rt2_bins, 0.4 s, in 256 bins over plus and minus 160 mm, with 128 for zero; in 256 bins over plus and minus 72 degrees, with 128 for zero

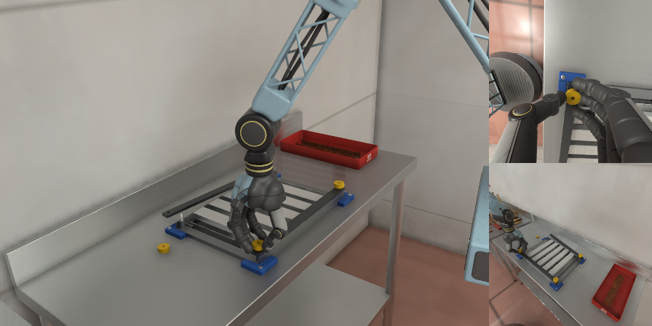R 600 182 66, 3 0 -100, 99 -12 3, 22, tips 0 -19 175, 30 11 176, 0 26 179, -30 13 176. Camera 169 1003 665, 45 -80 -40, -88 -47 -5

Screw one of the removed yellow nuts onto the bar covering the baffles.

0 130 130 128 128 128 52 243 128 127 129 128 128 128 128 128 128 128 128 128
